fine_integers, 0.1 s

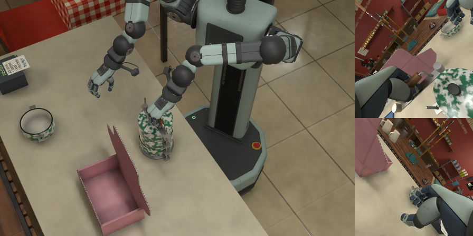R 499 -291 208, 1 -2 -100, 87 -50 2, 35, tips 12 15 104, 18 63 105, 3 63 105, -11 64 102. L 540 -49 250, 0 0 -100, -91 42 0, 0, tips 11 -40 101, 18 -39 104, 4 -39 103, -10 -35 101. Base. Camera 1318 426 1574, -51 -26 -82, -48 88 2
49946,-29074,20794,27023,15626,-30,3517,1248,1539,10423,1810,6328,10523,308,6304,10522,-1053,6367,10193,54036,-4913,25003,16946,-26415,-24,0,1147,-3991,10132,1764,-3915,10389,376,-3948,10268,-994,-3529,10073,0,0,0

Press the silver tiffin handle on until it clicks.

49917,-29085,20805,27013,15622,-31,3520,1256,1548,10424,1806,6382,10525,312,6377,10518,-1048,6340,10188,50127,-7450,25074,16833,-26466,-64,28,2088,-7413,7472,1465,-1220,8492,447,-2962,9598,-919,-3254,9887,0,2,-2
